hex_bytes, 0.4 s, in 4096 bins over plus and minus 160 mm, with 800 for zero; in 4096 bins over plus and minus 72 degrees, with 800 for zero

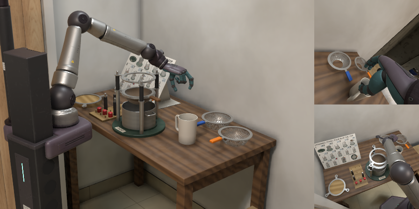R 130 700 2017, 27 96 -7, 93 -28 -23, 57, tips 14 11 124, 24 82 126, 6 82 125, -10 40 66, -21 39 60. Base. Camera 937, 0 36 93, 100 -1 0

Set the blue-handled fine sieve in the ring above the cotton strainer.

9269FACC39717B3A73693800800800800800800800800800800800800800800800800800800
